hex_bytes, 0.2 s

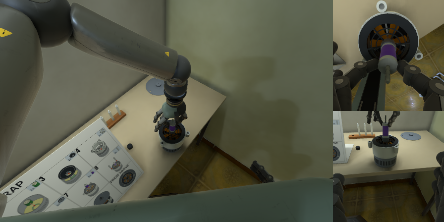R 260 549 86, -64 23 73, 73 -10 67, 126, tips 0 -75 145, 23 74 147, 0 74 147, -23 74 147. L 28 566 333, 0 100 0, 99 0 16, 22, tips 0 20 144, 23 -77 145, 0 -20 146, -23 -77 145. Base. Camera 776, 0 82 57, 100 0 0

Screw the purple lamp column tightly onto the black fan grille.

80080080080080080000080080080080080080080080080080080080080180080C800800800F118007E57E680080080080082E7E0800800800800800800
